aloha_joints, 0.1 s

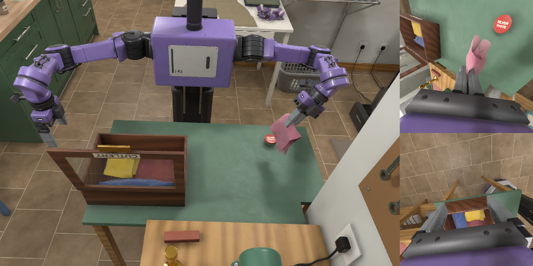R joints 84 72 117 90 -35 -144 -15, 493 -446 224, 0 0 -100, -100 -1 0, 92. L joints 138 100 60 116 -30 -104 57, 415 356 218, 20 -54 -82, 0 84 -55, 7. Torso joints 758. Base. Camera 1131 8 931, -68 2 -73, -1 100 4
[2.401, 1.752, 1.044, 2.020, -0.527, -1.814, 1.002, 0.08, 1.461, 1.252, 2.043, 1.577, -0.607, -2.522, -0.270, 0.98, 0.758, 0.000, 0.000, 0.000]

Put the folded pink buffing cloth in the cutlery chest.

[2.411, 1.664, 1.045, 2.091, -0.545, -1.707, 1.078, 0.07, 1.460, 1.252, 2.043, 1.576, -0.607, -2.521, -0.272, 0.98, 0.758, 0.000, 0.000, 0.000]
